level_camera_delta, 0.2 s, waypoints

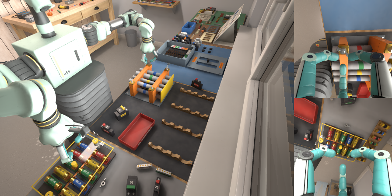R -272 481 258, 0 100 0, -62 0 -79, 42, tips 0 -29 133, 25 14 132, -25 14 133. L -16 600 963, 0 100 0, 100 0 0, 26, tips 0 22 133, 18 -10 133, -18 -10 133. Base. Camera 1492, -3 70 71, 100 4 0

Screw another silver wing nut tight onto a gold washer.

R500500500500499500499t500500499i500500500m500500500 L502521499500484500500t500500500i501500500m499500500 B500500500
